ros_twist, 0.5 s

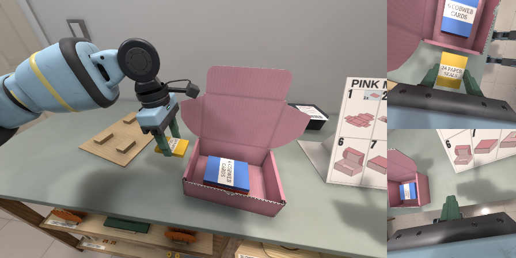R 394 -358 180, 44 20 -87, -2 -97 -23, 0. L 502 103 120, -2 -20 -98, -99 13 -1, 56. Base. Camera 232 11 378, 79 10 -60, 12 -99 0

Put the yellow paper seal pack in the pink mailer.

right_twist: {linear: {x: 0.000, y: 0.000, z: 0.000}, angular: {x: 0.00, y: 0.00, z: 0.00}}
right_gripper: {position: 0.000}
left_twist: {linear: {x: -0.023, y: -0.266, z: -0.027}, angular: {x: 0.00, y: 0.00, z: 0.00}}
left_gripper: {position: 0.049}
cmd_vel: {linear: {x: 0.000, y: 0.000}, angular: {z: 0.000}}
